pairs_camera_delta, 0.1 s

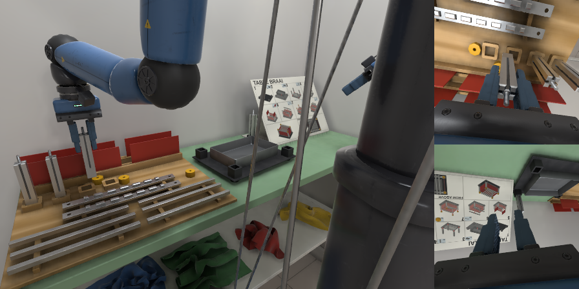R 451 -189 818, -62 54 57, -49 31 -82, 26. L -338 2 610, 0 94 35, -84 19 -52, 26. Base. Camera 362, 0 -94 -35

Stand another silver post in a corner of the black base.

R: position x=+1 y=+0 z=+0 rotation rx=+0.0 ry=+0.0 rz=+0.1 | L: position x=+45 y=-8 z=+16 rotation rx=+0.1 ry=-0.4 rz=-0.2 grip=-25 | base forward=+0 left=+0 turn_left=+0.0
